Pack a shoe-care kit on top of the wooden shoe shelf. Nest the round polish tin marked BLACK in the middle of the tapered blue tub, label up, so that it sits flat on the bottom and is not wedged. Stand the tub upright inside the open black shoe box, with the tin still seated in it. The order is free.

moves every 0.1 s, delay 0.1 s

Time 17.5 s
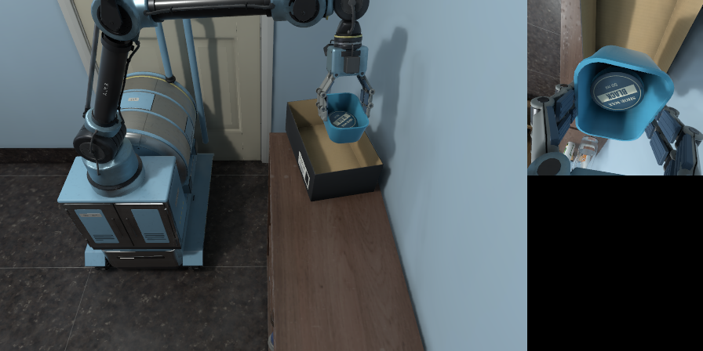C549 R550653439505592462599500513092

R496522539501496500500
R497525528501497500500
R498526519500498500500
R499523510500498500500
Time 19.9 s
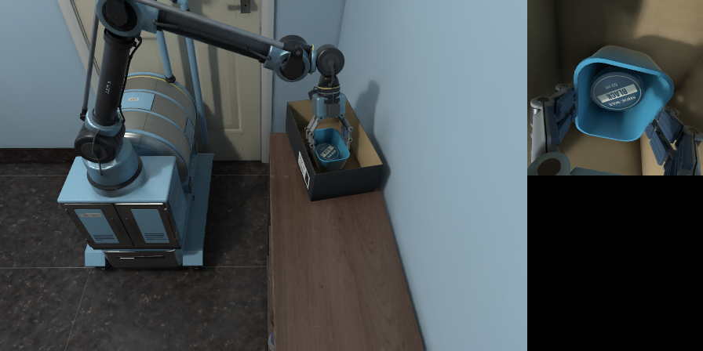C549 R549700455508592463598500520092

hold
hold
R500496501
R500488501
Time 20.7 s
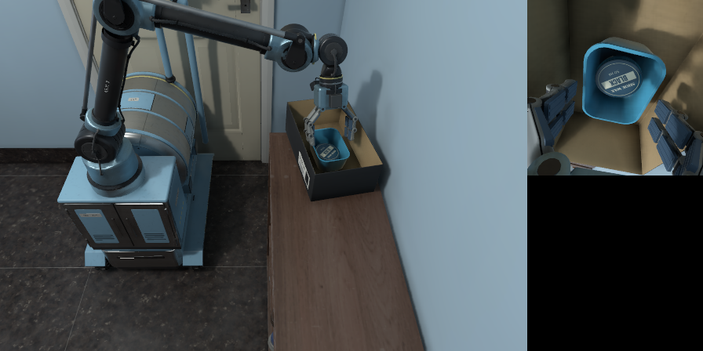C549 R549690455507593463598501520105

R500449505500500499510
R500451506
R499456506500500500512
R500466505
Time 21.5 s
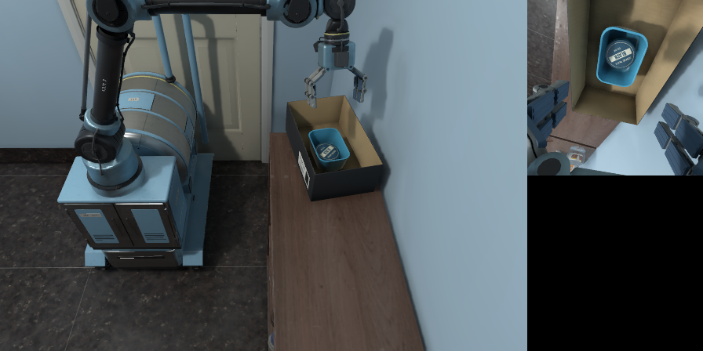C549 R549662458507593463598500520120

hold
hold
hold
R500500501
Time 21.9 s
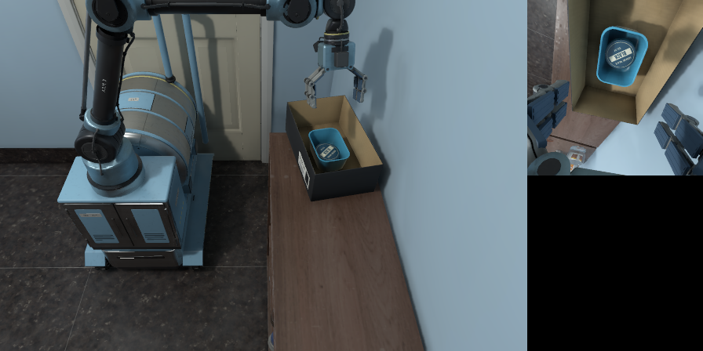C549 R549662458507593463598500520120

hold
hold
hold
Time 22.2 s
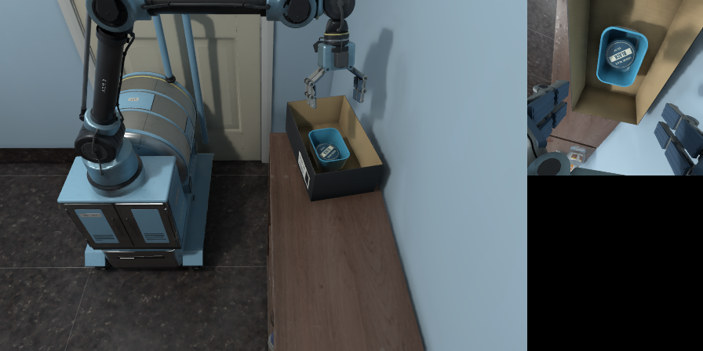C549 R549662458507593463598500520120

hold
hold
hold
hold
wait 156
done
